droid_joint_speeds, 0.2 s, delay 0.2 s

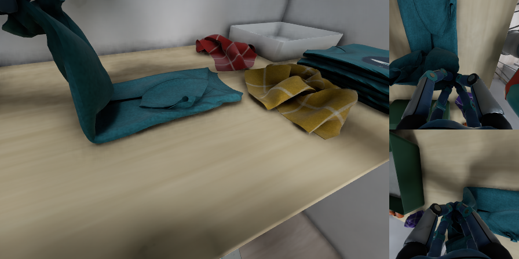R joints 110 15 -86 69 -65 57 13, 462 156 967, 5 42 -90, -50 -77 -39, 2, tips 0 -7 123, 7 0 126, 0 9 123, -9 0 125. L joints 98 51 -72 127 -75 87 -23, 322 118 965, 0 0 -100, -50 -87 0, 0, tips 0 6 122, 12 0 119, 0 -5 124, -4 0 122. Torso joints 373. Base. Head -8 45. Camera 158 -11 966, 70 -10 -71, -14 -99 0

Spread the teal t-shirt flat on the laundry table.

[-0.13, 0.23, 0.03, 0.15, 0.04, 0.02, -0.16, 1.00, 0.000, 0.000, 0.000, 0.000, 0.000, 0.000, 0.000, 0.000, 0.000, 0.000, 0.000, 0.000, 0.04, -0.27, -0.04, -0.25, -0.05, 0.00, 0.02, 1.00, 0.000, 0.000, 0.000, 0.000, 0.000, 0.000, 0.000, 0.000, 0.000, 0.000, 0.000, 0.000, 0.000, 0.000, 0.000, 0.00, 0.00, 0.00]
